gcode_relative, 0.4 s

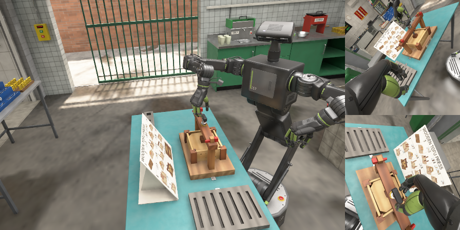R 464 -97 289, -35 -2 -94, 94 4 -35, 36, tips 15 21 125, 24 72 126, 7 72 125, -10 40 66, -22 39 59. L 403 381 310, 1 0 -100, -50 87 0, 19, tips 15 -30 125, 24 -64 126, 6 -64 125, -10 -41 66, -22 -39 59. Base. Camera 1233 695 903, -50 -71 -49, -80 60 -6

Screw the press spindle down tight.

T1 G91 G1 X-1.6 Y2.6 Z-0.5 A0.5 B0.1 C48.1 S35.7
T2 G91 G1 X0.0 Y0.0 Z0.0 A0.0 B0.0 C0.0 S19.3
